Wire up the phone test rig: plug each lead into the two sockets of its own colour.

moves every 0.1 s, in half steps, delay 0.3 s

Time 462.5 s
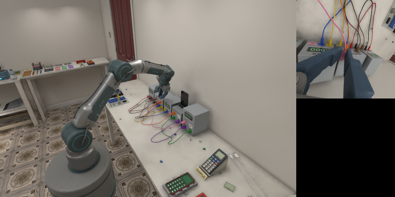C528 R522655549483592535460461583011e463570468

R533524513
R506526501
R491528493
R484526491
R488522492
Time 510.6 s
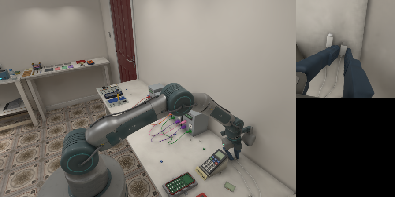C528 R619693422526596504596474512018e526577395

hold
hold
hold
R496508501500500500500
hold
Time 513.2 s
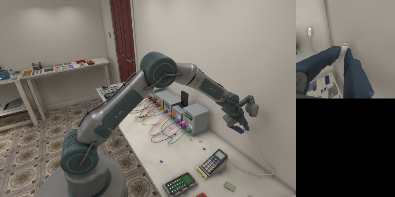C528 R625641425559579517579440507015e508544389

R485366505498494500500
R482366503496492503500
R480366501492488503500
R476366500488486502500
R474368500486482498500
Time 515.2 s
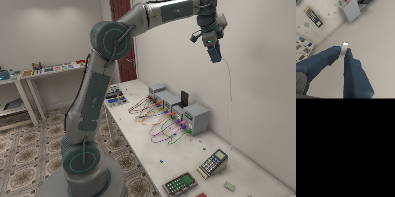C528 R579554443541589522534463586015e472518385

R383498554480444503500
R383498554482444503500
R383500554483442505500
R384498556483442505500
R386500558484442503500
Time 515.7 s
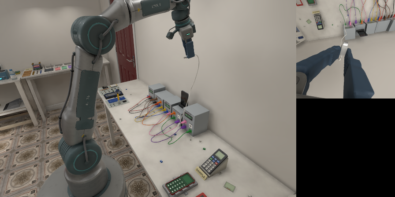C528 R550553457528593522489481597016e460514385

R388500560488442500500
R388498560491442497500
R389498562493442495500
R389498564495442495500
R389498564497442494500
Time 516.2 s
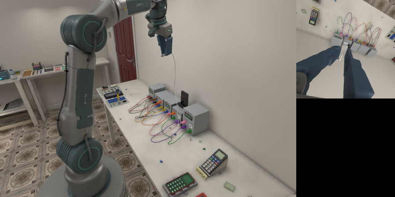C528 R522553472517596520443493582016e453513387

R391498563497442494500
R391498563497442494500
R393498565497442494500
R393498565499444494500
R393498565499442494500
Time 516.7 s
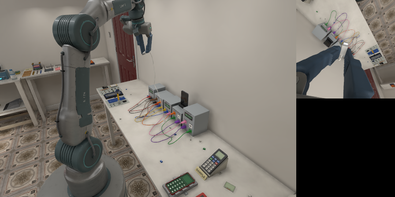C528 R494553488512597522410501544016e447512390

R399496560499446494500
R434496540499464496500
hold
hold
R503496493
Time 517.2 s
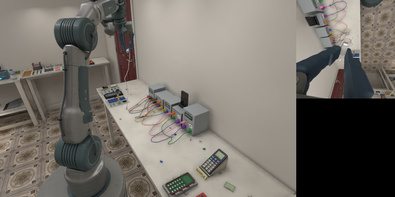C528 R468553505507597524400508497016e443515399

hold
hold
hold
hold
hold
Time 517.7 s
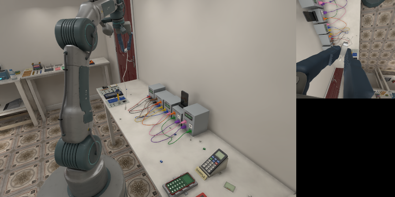C528 R467553506506597525400508494015e442515400

hold
hold
hold
hold
hold
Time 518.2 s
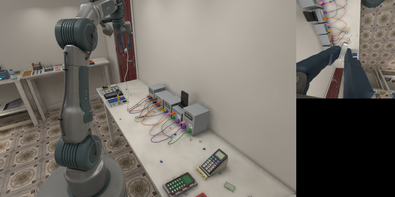C528 R467553506506597525400508494015e442515400

hold
hold
hold
hold
hold
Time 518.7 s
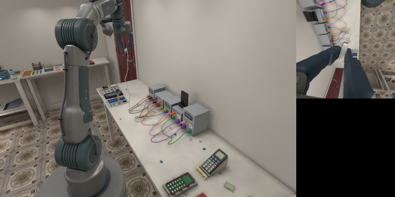C528 R467553506506597525400508494015e442515400

hold
hold
hold
hold
hold
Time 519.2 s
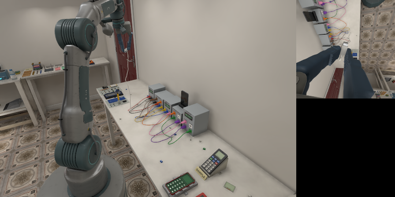C528 R467553506506597525400508494015e442515400

hold
hold
hold
hold
hold
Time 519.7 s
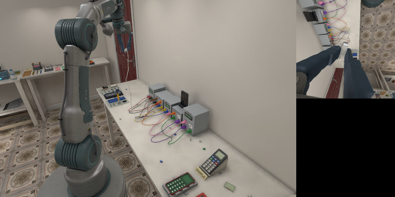C528 R467553506506597525400508494015e442515400

hold
hold
hold
hold
hold
